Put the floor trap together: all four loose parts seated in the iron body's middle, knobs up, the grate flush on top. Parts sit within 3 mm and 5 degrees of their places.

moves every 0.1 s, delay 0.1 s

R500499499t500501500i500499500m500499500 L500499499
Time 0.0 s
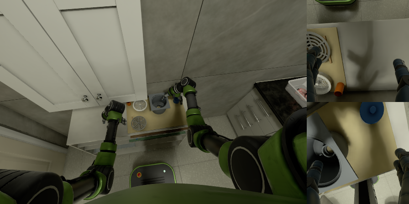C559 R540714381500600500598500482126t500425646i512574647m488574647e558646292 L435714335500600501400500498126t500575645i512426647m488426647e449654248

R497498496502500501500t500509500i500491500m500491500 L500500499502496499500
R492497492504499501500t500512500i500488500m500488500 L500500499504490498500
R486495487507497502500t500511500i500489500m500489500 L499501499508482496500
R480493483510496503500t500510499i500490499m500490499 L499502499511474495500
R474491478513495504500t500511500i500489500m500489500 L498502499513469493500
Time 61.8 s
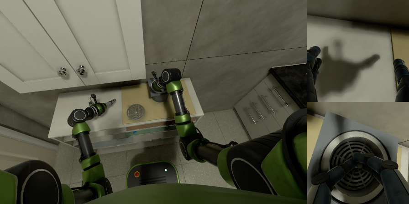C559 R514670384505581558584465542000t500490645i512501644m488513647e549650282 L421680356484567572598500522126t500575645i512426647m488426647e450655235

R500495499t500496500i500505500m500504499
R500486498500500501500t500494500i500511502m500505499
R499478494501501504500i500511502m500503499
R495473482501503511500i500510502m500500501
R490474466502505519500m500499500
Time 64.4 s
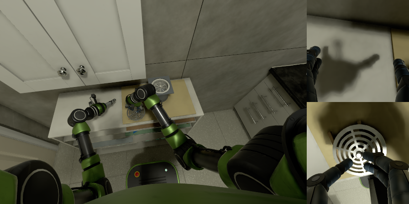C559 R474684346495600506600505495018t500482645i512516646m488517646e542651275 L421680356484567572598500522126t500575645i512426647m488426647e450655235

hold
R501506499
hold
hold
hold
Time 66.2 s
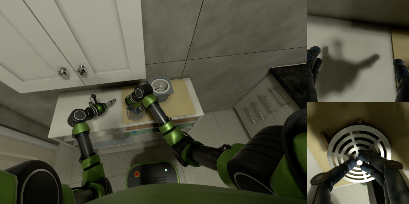C559 R474690347500600500600500494003t500490644i512509646m488511646e541650277 L421680356484567572598500522126t500575645i512426647m488426647e450655235

Ri500496499
Rm500494498
R501495499m500493498
R501488499t500507497i500495498
R504477498501500501500m500493497
R510465495502501502500t500508497m500492497
R520455491503501504500i500494498
R531450489504502505500t500509496m500491496
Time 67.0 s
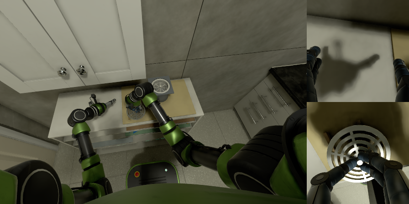C559 R475685347499600501600501494003t500490644i512508646m488510647e541650277 L421680356484567572598500522126t500575645i512426647m488426647e450655235

R541448490505502506500t500509496
R550450494505503506500t500510496i500493497m500490496
R554455502505503505500
R556461514504502504500
R553470528502501501500
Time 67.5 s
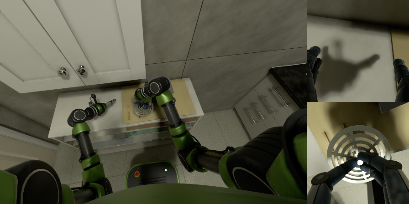C559 R490665345491599507599510491002t500491644i512508646m488510646e548652272 L421680356484567572598500522126t500575645i512426647m488426647e450655235

R547479543500501497500
R539488554497500493500
R531495562496499491500
R523499563495498490500
R517502560495498490500
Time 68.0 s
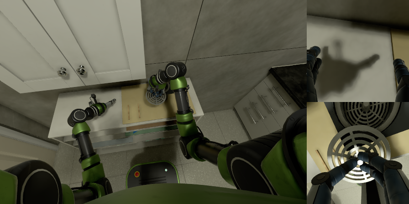C559 R508658362495600507599506490002t500491644i512508646m488510646e549648286 L421680356484567572598500522126t500575645i512426647m488426647e450655235

R512503552495498491500
R508503542496499492500
R505502529497499494500
R503500516
hold
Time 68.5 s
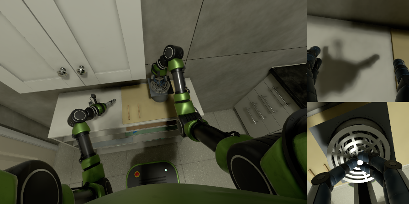C559 R513659382507600499600493493001t500491644i512508646m488510646e546638304 L421680356484567572598500522126t500575645i512426647m488426647e450655234

hold
hold
R500499499501500500500
hold
R501503499502500501500
R501507498503500502500
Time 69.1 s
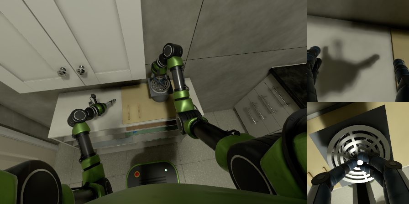C559 R514660384508600499599492493001t500491644i512508646m488510646e545637306 L421680356484567572598500522126t500575645i512426647m488426647e450655234

R502510498
R501510498
R501509499
R500507499
R500504499
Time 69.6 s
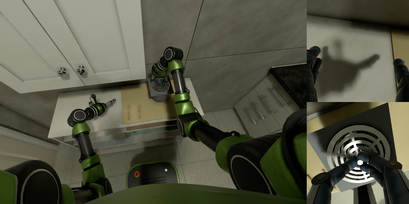C559 R514663384506600502600494493001t500491644i512508646m488510646e546639303 L421680356484567572598500522126t500575645i512426647m488426647e450655234

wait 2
R501500499t500509496m500492497
Rt500501498i500501499m500500498
R501499499t500485501i500516501m500514500
Rt500477501i500519501m500519500
R500497499t500475501i500526501m500519501
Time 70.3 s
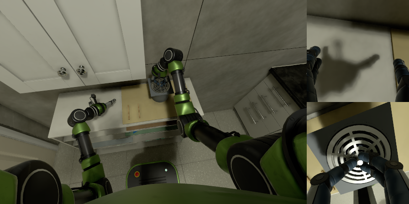C559 R514665384506600502600494493007t500488644i512511646m488512646e546639303 L421680356484567572598500522126t500575645i512426647m488426647e450655234

R500495499m500517500
R500489498501500500500t500492500i500510500m500510500
R501483497503499501500
R503483492510495504500
R505487486517491507500
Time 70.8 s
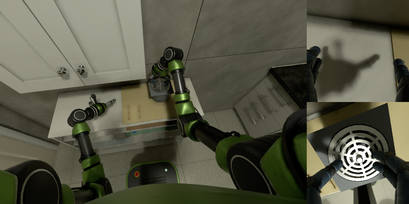C559 R514662384506600503600494493054t500464645i512535647m488535646e546639303 L421680356484567572598500522126t500575645i512426647m488426647e450655234

R507490479525487508500
R509490474530484509500
R510489471532483508500
R510488470533483506500
R509488471531484504500
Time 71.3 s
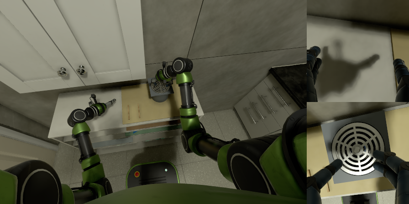C559 R516658378494595531600504508055t500463645i512535647m488535646e552649285 L421680356484567572598500522126t500575645i512426647m488426647e450655235

R508488474528487503500
R507490478523490502500
R505492483518492501500
R503495489512495500500
hold
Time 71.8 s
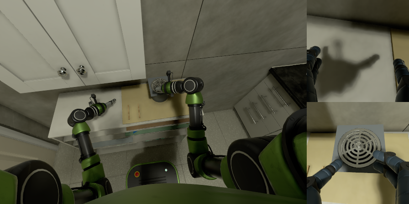C559 R519653368479574564595501530055t500463645i512535647m488535646e557654263 L421680356484567572598500522126t500575645i512426647m488426647e450655235

hold
hold
hold
hold
hold
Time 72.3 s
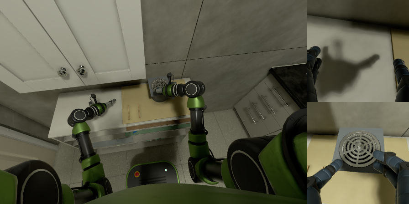C559 R519652367478570568595500532055t500463645i512535647m488535646e557655260 L421680356484567572598500522126t500575645i512426647m488426647e450655235

hold
R500500499
hold
hold
hold
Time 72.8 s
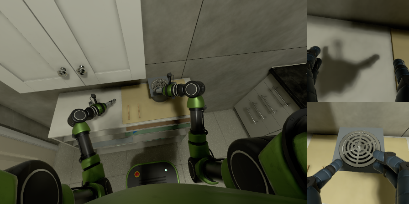C559 R519652367478570568595500532055t500463645i512535647m488535646e557655260 L421680356484567572598500522126t500575645i512426647m488426647e450655235

done
